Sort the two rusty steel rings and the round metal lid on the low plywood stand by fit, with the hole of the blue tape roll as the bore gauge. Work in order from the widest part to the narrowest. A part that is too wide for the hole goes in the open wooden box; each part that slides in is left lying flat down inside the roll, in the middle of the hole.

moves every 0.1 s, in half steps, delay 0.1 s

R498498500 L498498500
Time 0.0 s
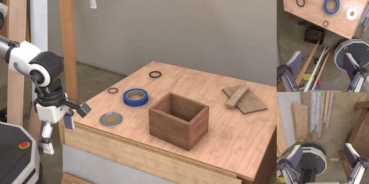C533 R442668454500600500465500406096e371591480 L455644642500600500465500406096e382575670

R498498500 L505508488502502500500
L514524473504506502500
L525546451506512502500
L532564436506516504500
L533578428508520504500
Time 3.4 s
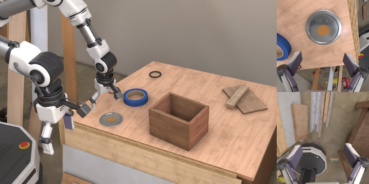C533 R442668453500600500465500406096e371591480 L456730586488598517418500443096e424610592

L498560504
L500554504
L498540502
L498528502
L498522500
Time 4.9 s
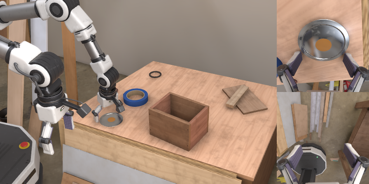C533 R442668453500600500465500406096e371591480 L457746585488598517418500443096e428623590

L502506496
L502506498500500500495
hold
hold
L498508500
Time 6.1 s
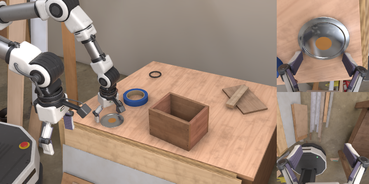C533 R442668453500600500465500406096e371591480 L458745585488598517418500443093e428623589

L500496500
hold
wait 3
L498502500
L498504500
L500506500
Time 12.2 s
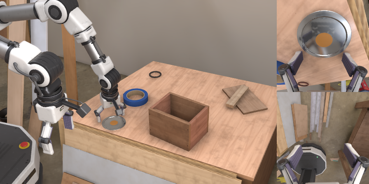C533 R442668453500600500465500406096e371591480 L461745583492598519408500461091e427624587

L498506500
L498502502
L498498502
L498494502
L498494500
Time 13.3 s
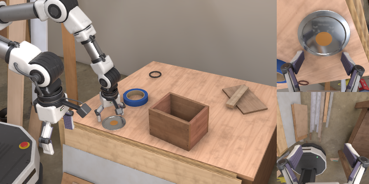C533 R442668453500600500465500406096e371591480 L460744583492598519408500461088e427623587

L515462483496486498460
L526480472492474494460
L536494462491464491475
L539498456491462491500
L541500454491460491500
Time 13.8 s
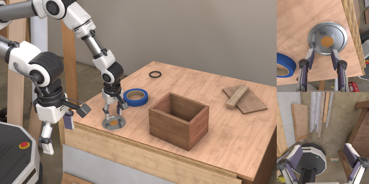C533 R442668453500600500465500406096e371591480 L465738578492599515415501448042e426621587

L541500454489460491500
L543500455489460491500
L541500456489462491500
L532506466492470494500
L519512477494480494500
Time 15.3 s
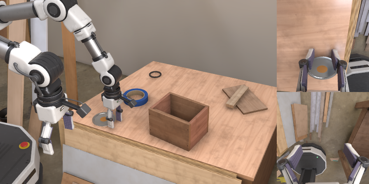C533 R442668453500600500465500406096e371591480 L465743573499600501444500417042e426621587

L429500548
L431500546
L429500546
L431500546
L437500542
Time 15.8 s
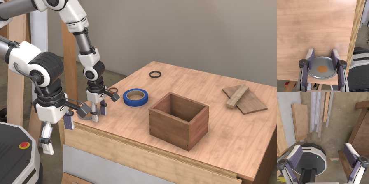C533 R442668453500600500465500406096e371591480 L448743584499600501444500417042e425613592

L448500537
L460500528
L471500518
L485500511
hold
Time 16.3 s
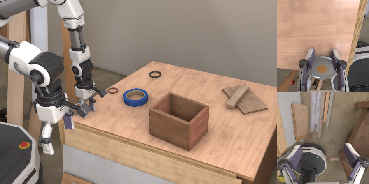C533 R442668453500600500465500406096e371591480 L436743592498600501444500417042e426610597

L498500504
hold
hold
L498484504498500502500
L498468508494498504500
L495468516486496507500
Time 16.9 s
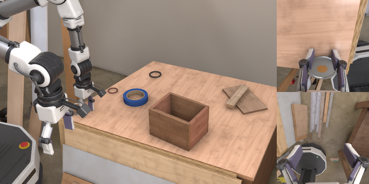C533 R442668453500600500465500406096e371591480 L435742593498600501444500417042e426610598

L491478523475496512500
L488486529467496516500
L486488531463496518500
L486490531465494520500
L486490531465494520500
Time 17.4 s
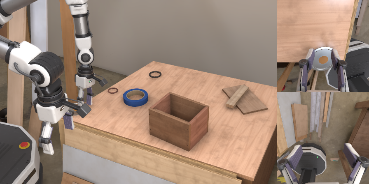C533 R442668453500600500465500406096e371591480 L433736599486596477449473418042e428608630

L486490533465494520500
L484490533463496520500
L484492535463494520500
L484494533465494520500
L484498533465494520500
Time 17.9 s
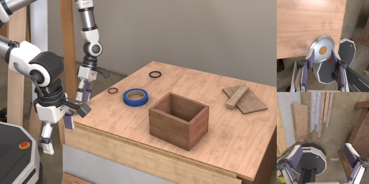C533 R442668453500600500465500406096e371591480 L430735606474583450459444428042e426616655

L486498531465496518500
L486502533463494520500
L486506533463494520500
L484514533465494520500
L486518531467496518500
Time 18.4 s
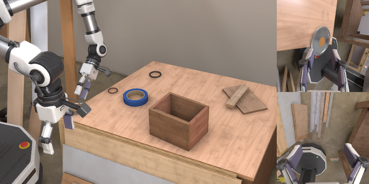C533 R442668453500600500465500406096e371591480 L426735614465558426474419448042e422629670

L489514523477496513500
L495506510490498505500
hold
hold
hold
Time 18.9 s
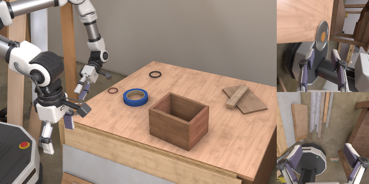C533 R442668453500600500465500406096e371591480 L425738619463542417483409462042e424639670

hold
hold
L496498498
hold
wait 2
L495508490
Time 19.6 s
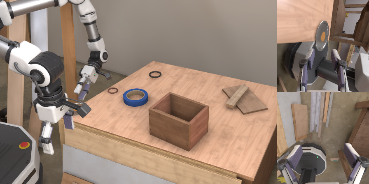C533 R442668453500600500465500406096e371591480 L424738619463542417483409461042e424639670

L487518479
L484522469
L482516465
L484508467
L488500473
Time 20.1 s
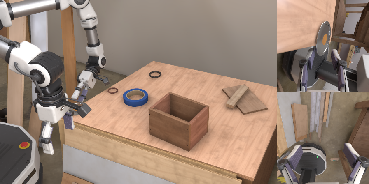C533 R442668453500600500465500406096e371591480 L421742612463542417483409461042e428642663

L493486486
L497474492
L496468494
L496468494
L498478496
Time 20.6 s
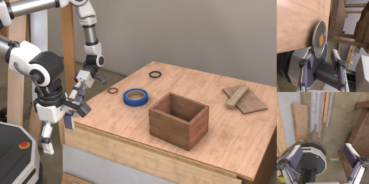C533 R442668453500600500465500406096e371591480 L420737609463543417483409461042e427637665

hold
L498496500
L498498500498500500460
L498498500500500500460
L498498500500500500460
L498498498500500500469
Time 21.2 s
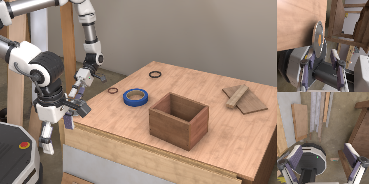C533 R442668453500600500465500406096e371591480 L420736609463542417483409461020e426636665

hold
hold
hold
hold
L504478498
L512458499502500498500
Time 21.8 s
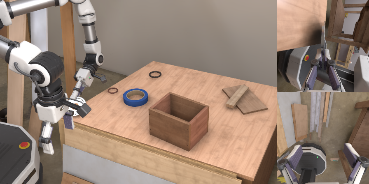C533 R442668453500600500465500406096e371591480 L420736609463542417483409462003e426637665

L528450500510500493500
L544452503519500487500
L560456506525500482500
L568456508529498480500
L572460508531498478500
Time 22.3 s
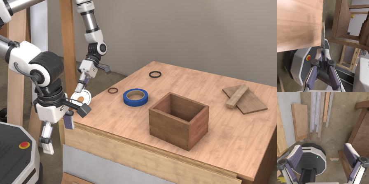C533 R442668453500600500465500406096e371591480 L430725610467556424475417450003e420622671

L574460509534498476500
L574464509534498476500
L574466509533498478500
L572470508533498478500
L574472509534498476500
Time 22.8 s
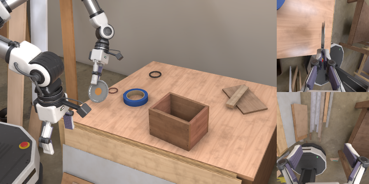C533 R442668453500600500465500406096e371591480 L449717612481579442462440430003e418608664

L572476509532498476500
L570480508531498478500
L569484510533500478500
L567486510534500476500
L571492511534498476500
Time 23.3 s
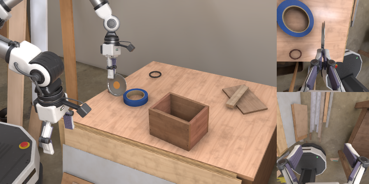C533 R442668453500600500465500406096e371591480 L465713614496593464455466418003e419601654

L572496509532498476500
L568500508529498480500
L556502508525498482500
L534502504517498487500
hold
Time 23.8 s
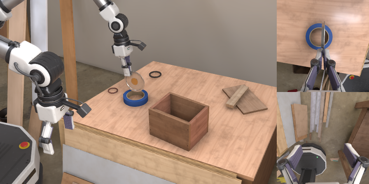C533 R442668453500600500465500406096e371591480 L481712616513598488453496412003e423600639

L500498500
hold
hold
L488514507
L477528513
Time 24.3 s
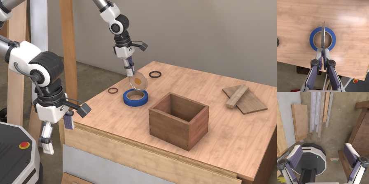C533 R442668453500600500465500406096e371591480 L483712617516598491453500412003e423600637

L477536513
L484532507
L492530503502502502500
L496526502
L498516500
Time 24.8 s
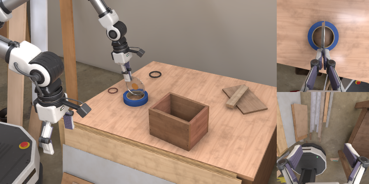C533 R442668453500600500465500406096e371591480 L480721619515599492452500412003e425604639

hold
hold
L498476500
L500452496500500498500
L516432475498502496500
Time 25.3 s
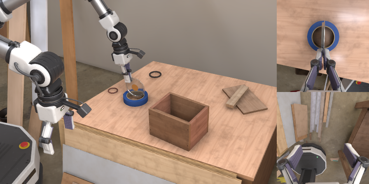C533 R442668453500600500465500406096e371591480 L480718619515598492452500412003e425603639

L531430450498504494500
L544432431499506492500
L551438423497506490500
L553442419495506488500
L555444417495506488500
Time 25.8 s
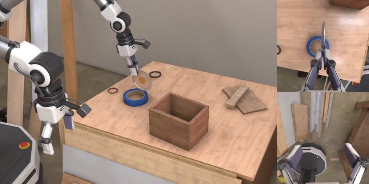C533 R442668453500600500465500406096e371591480 L489704605520597490449502414003e423597629

L555444419495506488500
L555444419495506488500
L555450417495506488500
L557458415497508488500
L560472412495508486500
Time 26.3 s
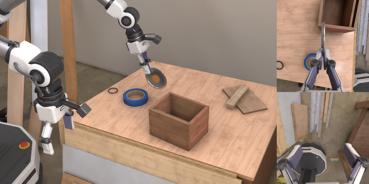C533 R442668453500600500465500406096e371591480 L503692585529595486445504417003e422598613

L562486410495508486500
L564500408495508484500
L562508412495508484500
L553512425495508486500
L540510442497506488500
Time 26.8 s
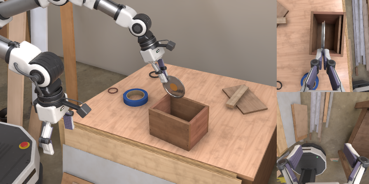C533 R442668453500600500465500406096e371591480 L518690563538591481440508420003e426611598

L522504469
L507500488498500496500
L500498500
hold
hold
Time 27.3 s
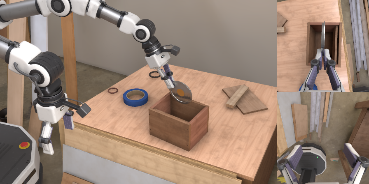C533 R442668453500600500465500406096e371591480 L523691557541589479439509421003e428620593

L498528504
L498556504
L498582504
L498586502
L498590502
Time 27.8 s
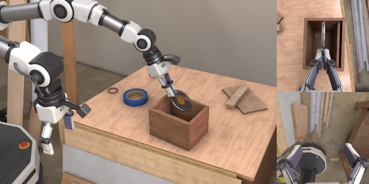C533 R442668453500600500465500406096e371591480 L523703557541589479439509421003e430626593

L498588502
L498578502
L498564502
L496544502
L496528502
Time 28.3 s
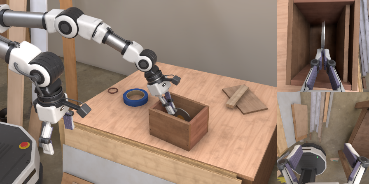C533 R442668453500600500465500406096e371591480 L523722557541589479439509421003e432641592

L496512502
hold
L498500500
hold
hold
